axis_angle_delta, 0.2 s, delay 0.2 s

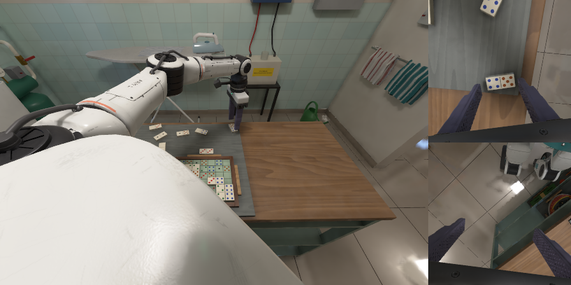R 322 -188 271, 0 0 -100, 0 100 0, 128. L 587 444 60, -1 0 -100, 45 89 -1, 68. Base. Head 49 46. Camera 123 60 534, 46 52 -72, 75 -66 0

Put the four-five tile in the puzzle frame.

right position: 0.0 0.0 0.0
left position: 0.0 0.2 -1.0; rotation: 0.69 -0.72 -0.05 0.6
base: 0.0 0.0 0.0
head: -0.1 0.0
